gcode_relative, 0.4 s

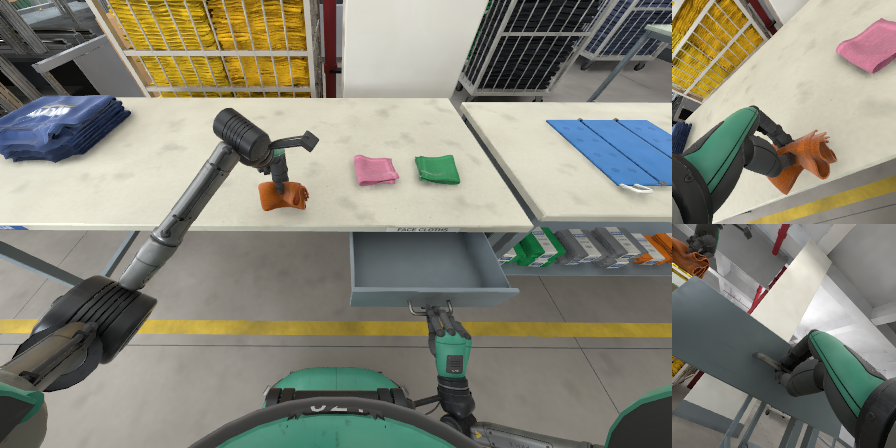R 311 -236 706, 94 -1 -33, 33 0 94, 0, tips 16 41 123, 20 49 125, 5 44 122, -10 43 56, -22 42 51. L 563 137 899, 0 0 -100, -100 -6 0, 6, tips 14 -29 125, 25 -50 126, 6 -51 126, -10 -43 56, -22 -42 51. Base. Head 0 45. Camera 139 0 1283, 61 0 -79, 0 -100 0

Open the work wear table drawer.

T1 G91 G1 X-10.1 Y0.0 Z-0.1
T2 G91 G1 X0.0 Y0.0 Z0.0 A0.0 B0.0 C0.0 S0.0
